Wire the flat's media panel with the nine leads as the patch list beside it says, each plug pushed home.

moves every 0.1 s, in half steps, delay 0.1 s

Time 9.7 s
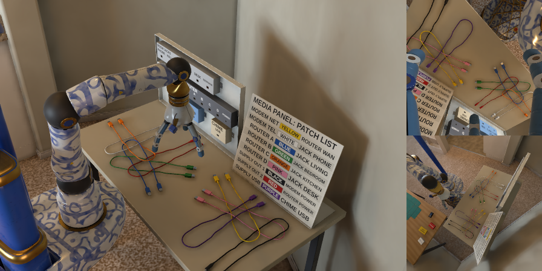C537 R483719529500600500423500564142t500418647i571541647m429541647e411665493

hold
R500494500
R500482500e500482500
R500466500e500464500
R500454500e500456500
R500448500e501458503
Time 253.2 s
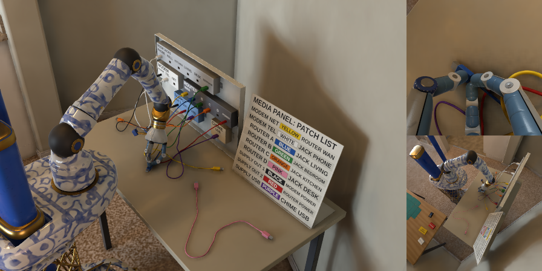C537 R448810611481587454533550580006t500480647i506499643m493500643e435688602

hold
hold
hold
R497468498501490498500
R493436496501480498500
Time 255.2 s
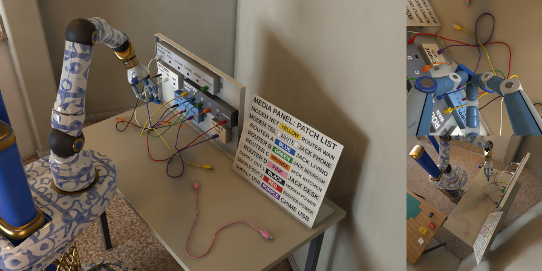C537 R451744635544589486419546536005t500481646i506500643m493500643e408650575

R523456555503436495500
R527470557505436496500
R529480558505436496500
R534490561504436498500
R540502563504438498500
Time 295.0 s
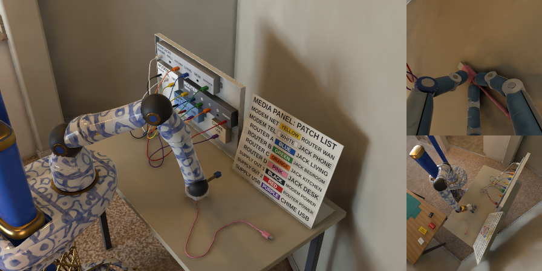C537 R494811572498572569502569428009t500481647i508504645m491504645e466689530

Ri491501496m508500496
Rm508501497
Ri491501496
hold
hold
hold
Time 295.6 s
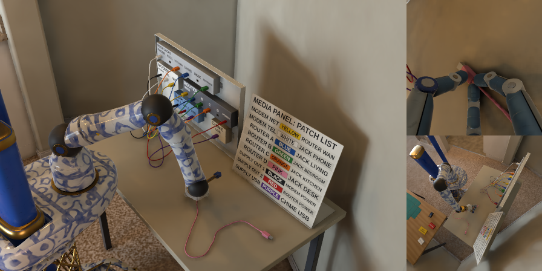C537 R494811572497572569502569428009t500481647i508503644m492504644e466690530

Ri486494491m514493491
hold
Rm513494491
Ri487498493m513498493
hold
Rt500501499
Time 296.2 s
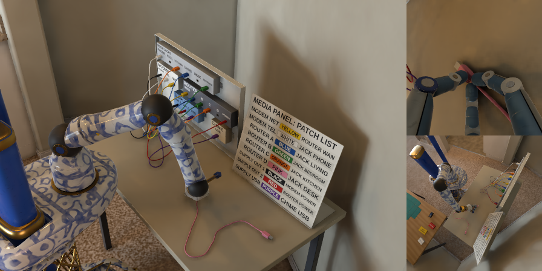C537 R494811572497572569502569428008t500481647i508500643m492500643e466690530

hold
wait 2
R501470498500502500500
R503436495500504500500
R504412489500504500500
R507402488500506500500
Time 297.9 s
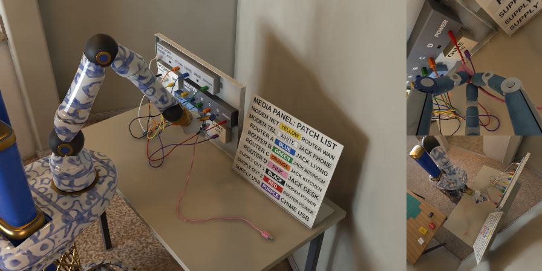C537 R499760603541573555456568442007t500481646i508500643m492500643e428650548

R496522595500534500500
R506528585500530500500e478526621
R522526566498522499500e482532607
R529522549499516497500e495532576
R524516526499510497500e502522545
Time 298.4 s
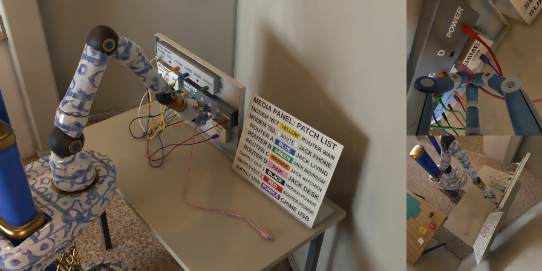C537 R501766626553574542441568456007t500481646i508500643m492501643e424655572

hold
hold
hold
hold
R502500501
Rt500499501i485497491m515496491
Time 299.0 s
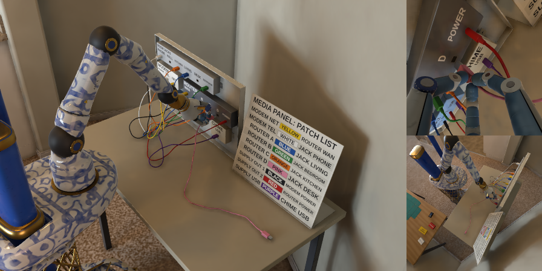C537 R504767628555573540441568457007t500481646i508500643m492501643e424658578

R500500500
Rm515497491
Ri485498491
Rt500501499
Rt500502499
hold
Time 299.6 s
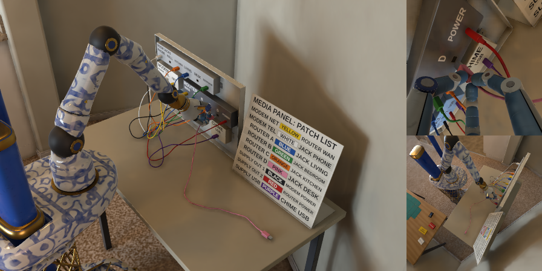C537 R504767628555573540441568457007t500481646i508499643m492500643e424658578

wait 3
R505504503504500505500
R511504504508500507500
R513502505
R509500508503498502500
R508498507
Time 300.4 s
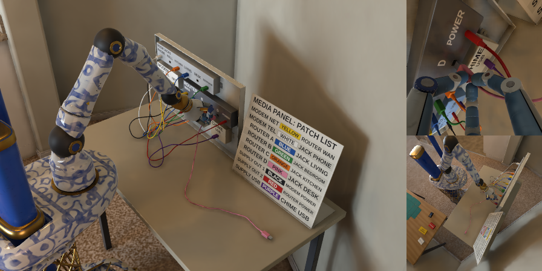C537 R506768629553573543439568459007t500481646i508499643m492500643e429659575

R509498505
R509498508
R513496510
R516496512t500499501
R516496512
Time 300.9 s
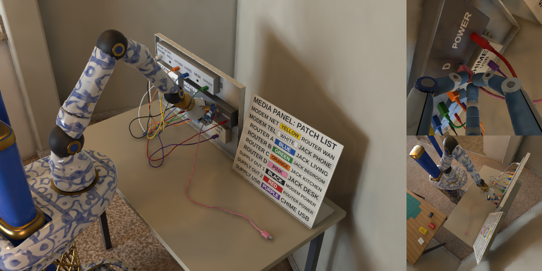C537 R508768630552574544438568459007t500482646i508500643m492501643e430659575

R517496514m515494490
R519498516i485493490
Rm515492490
R513500510i485494491m515493491
hold
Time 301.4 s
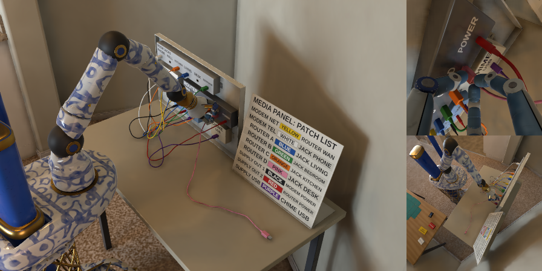C537 R509767631552574543438567459009t500481647i508504643m492505644e432660574

hold
Ri506503499m494503499
Ri507503499
Rm493503499
Ri508502499m493502499
Ri507502499m492501499
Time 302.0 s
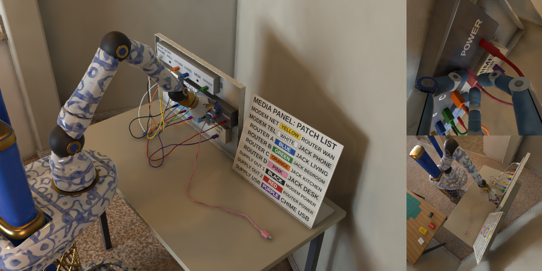C537 R511767633552574544439568459017t500481647i513507642m487508642e432660574

Ri505503500m492502500
Ri501502503m498501503
Ri496500502m504500502
Ri495499502m506499502
Ri498499502m503499502
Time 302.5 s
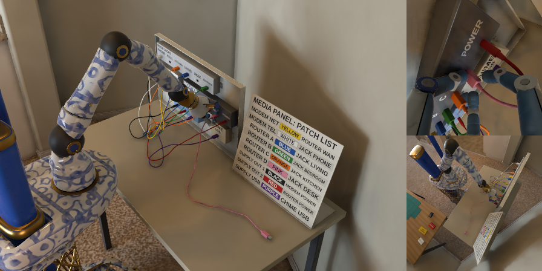C537 R511767633552573544439568459026t500481647i519510644m480510644e433661575

Ri500500503
Rm500500502
R499496497m500500501
R489478482500502500500
R481456461
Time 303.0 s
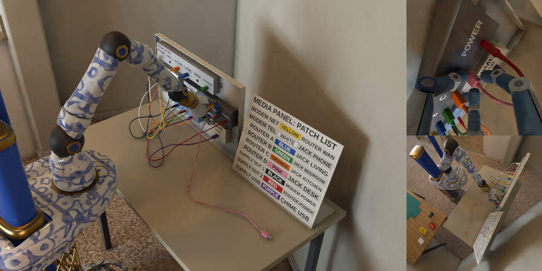C537 R511766632552573544439568460022t500481647i517509647m483509646e432660574

R483440437504500500500
R492438419506498501500
R503446411502500504500
R509460413500504504500
R521476413499510506500
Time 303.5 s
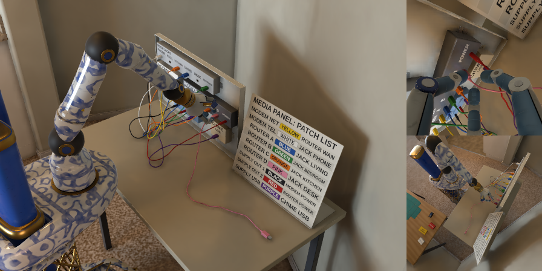C537 R508751613552573545437568462022t500481647i517509647m483509646e427651553

R537498404497518510500
R552516398493528512500
R557530401488536516500
R555538409485544521500
R548540417484552523500
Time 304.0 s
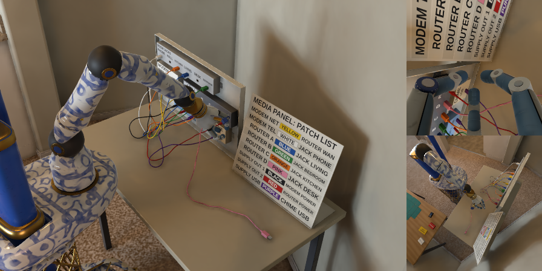C537 R520754586552581527422558476022t500481647i517509647m483509646e432653534

R543544421483558520500
R540546426482562515500
R541552425483562506500
R544558419482560494500
R545562415481556484500
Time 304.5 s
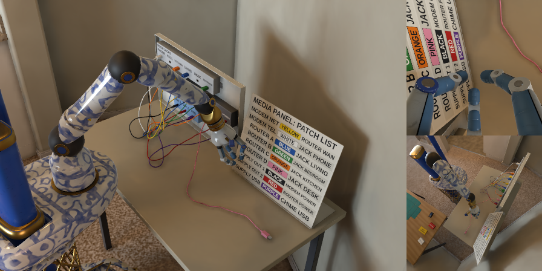C537 R531768563544589489412546516022t500481647i517509647m483509646e444661542

R543564414483550478500
R541566413485546475500
R537568413488544472500
R533568420493542475500
R526568432498538480500
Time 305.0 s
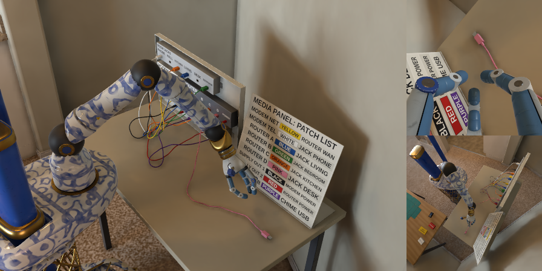C537 R542786538548577458437564544022t500481647i517509647m483509646e457675557

R520566449499530486500
R513558473499518490500
R507544488499510495500
R504522498
hold
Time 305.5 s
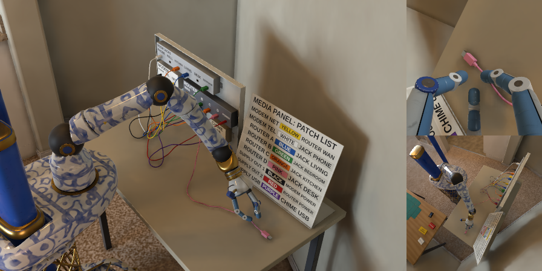C537 R546801528545572447453569555022t500481647i517509647m483509646e466692561

R500498500
Re501498494
hold
hold
hold
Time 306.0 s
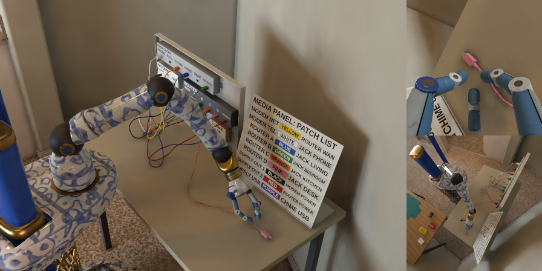C537 R546801528545572447453569555022t500481647i517509647m483509646e466693560

Ri497498500m503498501
Rm503498501
Rm503499500
hold
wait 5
R516510481
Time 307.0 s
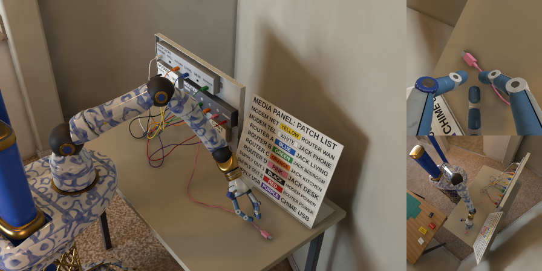C537 R546801528545572447453569555018t500481647i514507647m487508647e466693560

R529520461500502500500
R527528462
R517532475
R510528487
R507522492
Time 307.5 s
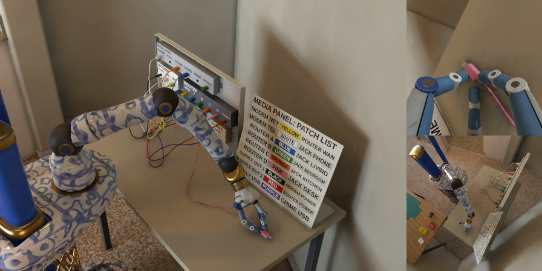C537 R551808521544572447453569555018t500481647i514507647m487508647e470700556

R502512497
hold
Ri500503501
R500502500i500505501m499504502
Ri491499499m509498499
Ri485495492m515494492
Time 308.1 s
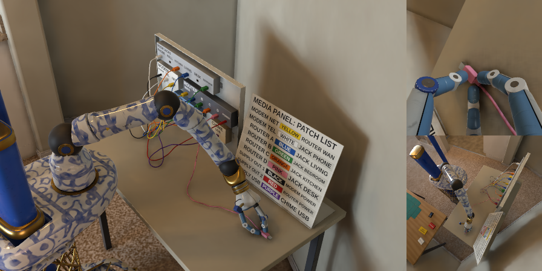C537 R552810520545572447454569555016t500481647i513506646m487506646e471702556

Rm513494492
Ri491497495m509497494
Ri492500496m509501496
Ri492501497m509502496
hold
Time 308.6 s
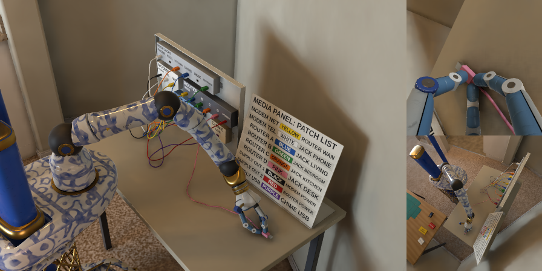C537 R552810520545572447453569555009t500481647i508503644m491503644e471703556

hold
hold
hold
Ri487493491m513493491
hold
hold
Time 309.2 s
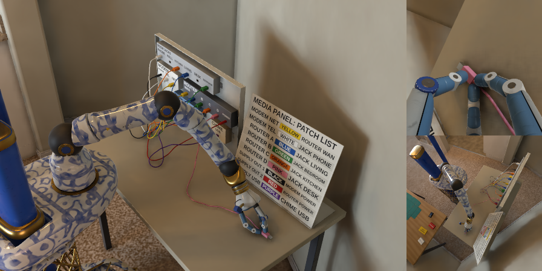C537 R552810520545572447453569555009t500481647i508504645m491504644e471703556

Ri487498493m513498493
Rt500501499
Rt500501498
hold
hold
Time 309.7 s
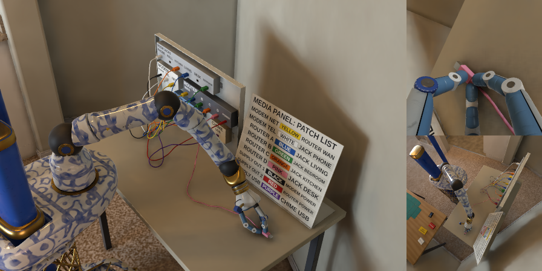C537 R552810520545572447453569555008t500481646i508501643m491501643e471703556

Rt500500501
hold
hold
hold
R499468502500498500500
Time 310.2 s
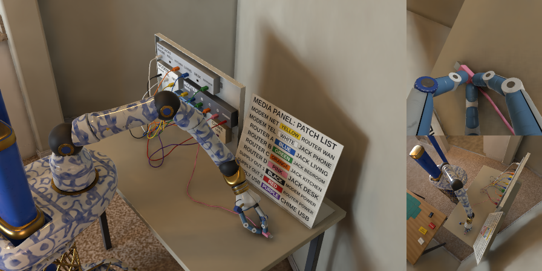C537 R552810520545572447453569555008t500481646i508501643m491501643e471703556

R500434504500494500500
R494410510500492500500
R488400521500492500500
R471402541499490502500
R456410560501488503500
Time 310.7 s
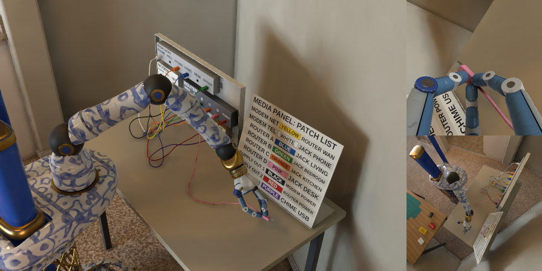C537 R550790524549572450450570552008t500481647i508501643m491501643e465687556

R446422573501488503500e440420512
R440430579499488502500e437428512
R437438581499488502500
R435442585501488503500
R434442586501488503500
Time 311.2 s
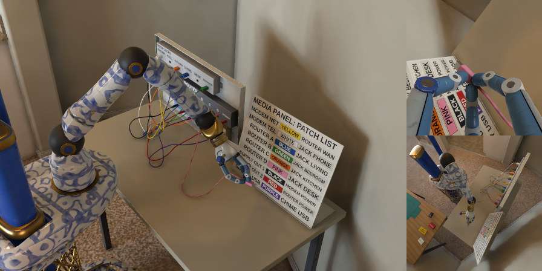C537 R535770545554572457444569545008t500481647i508501643m491501643e448666560

R434444586501488503500
R435444587499486502500
R436442583499486502500
R435440585501486503500
R435442585500486504500
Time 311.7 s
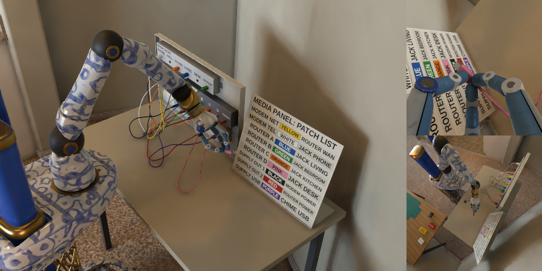C537 R517753569559573464438568538008t500481647i508501643m491501643e430654561

R434442582498486503500
R434440582499484502500
R435442585501480503500
R435448587501476503500
R439454594499470502500
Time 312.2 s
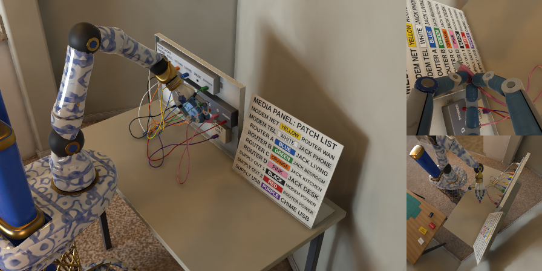C537 R499738592563574475431567526008t500481647i508501643m491501643e414647559

R441462598499466502500
R444474601501460503500
R446484605501454503500
R450502605499448502500
R457518607499444502500
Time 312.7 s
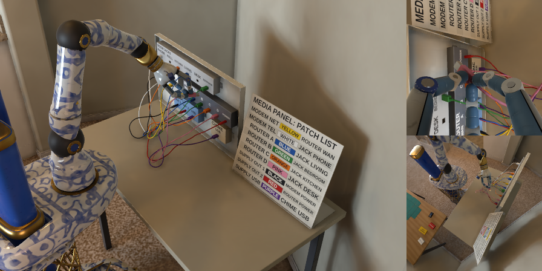C537 R484730620567575498425567499008t500481647i508501643m491501643e406645558

R464530606501440503500
R471536601502438501500
R489538591502444501500
R511536576502454501500
R531530555502470501500t500500499
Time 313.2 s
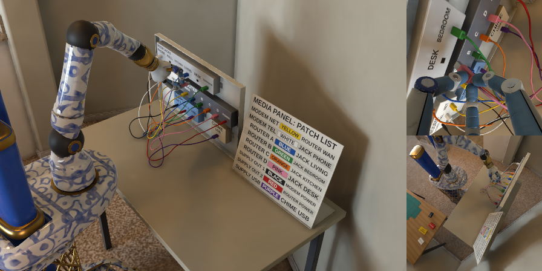C537 R477739648558576531435565461008t500481647i508501643m491501643e411647565

R539520536502482501500
R527510518
R511504504
R503500499
hold
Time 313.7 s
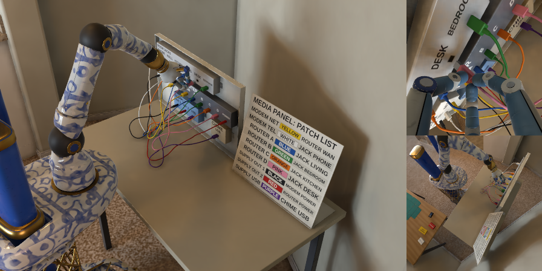C537 R483743655553576538440565454007t500481646i508501643m491501643e419651569

Rt500500501i489497494m512497494
R500500500500498500500i485496491m515497491
hold
hold
Ri485497491
hold
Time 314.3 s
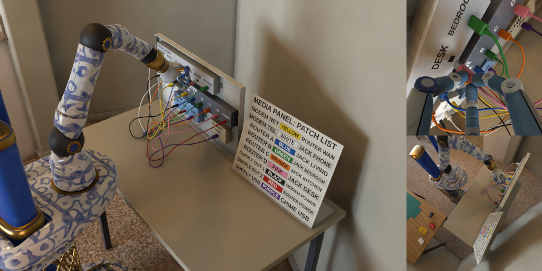C537 R483743655553576538441565453007t500481647i508500643m492500643e419651569

Rt500501500
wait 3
R506500506497500501500
R512500511496500500500
R512500511
R509498508
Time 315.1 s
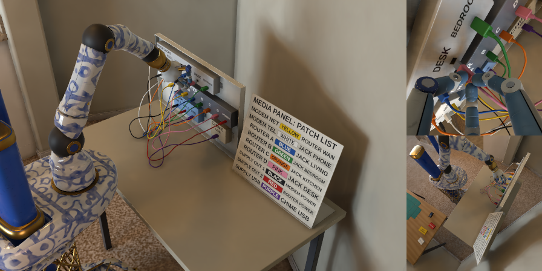C537 R485743656553576537440564452007t500481647i508500643m492500643e421652570

R509498505
R509498505
R509496508
R515494511t500499500
R518496513i486495491
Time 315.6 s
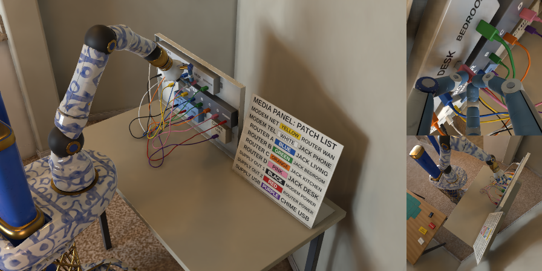C537 R487742658553577537440564452005t500482647i506502643m493502643e423654571

R516496512
R520498514i487492491m513493491
R521500515
Ri487492491m514493491
hold
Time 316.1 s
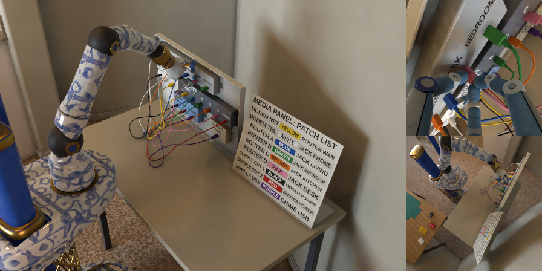C537 R489741659553577536440564452008t500481647i506505643m493505643e425655572

hold
hold
Ri506504499m494504499
hold
R511504509i507503499m493503499
Ri508500499m491500499
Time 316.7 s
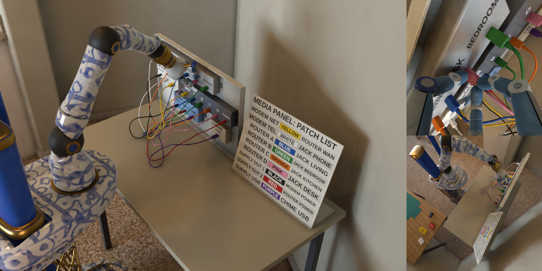C537 R490741660553577536440564452013t500481647i508510641m492509641e425655572

Ri511498500m490501500
Ri515497503m495502501
Ri511499505m499502503
Ri499501503m503500503
Ri495502502m502499502
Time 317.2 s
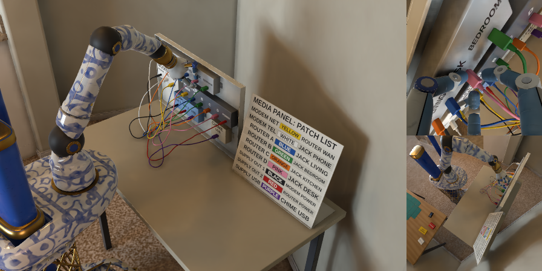C537 R491742661553576537441564452027t500481647i523508643m482511643e426656573

Ri494501502m501499502
Rm500500502
Ri499500502m500500502
R497496498t500495500i503502501m496502502
R482474487498500503500t500490500i509505501m491505501
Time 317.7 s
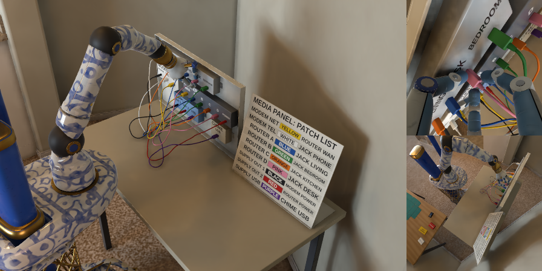C537 R490742661553576537441564452023t500481647i517510646m483510646e426656573

R464452474493500508500t500487500i511507501m489506501
R444446456488500516500i509505500m491505500
R426454443481502528500i505503500
R414474434472502540500
R408498431467500545500
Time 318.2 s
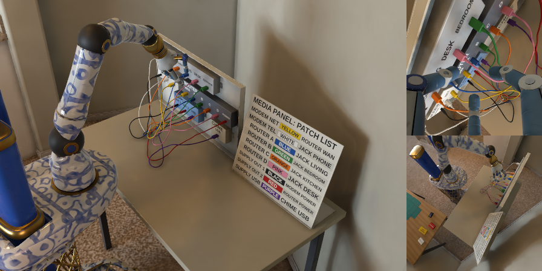C537 R476731650541587528431550447049t500467647i528516647m472516647e420650563

R414510434467500548500e512502484
R424512440469500545500
R437510449473500538500
R451508460480500530500
R474506478487500518500
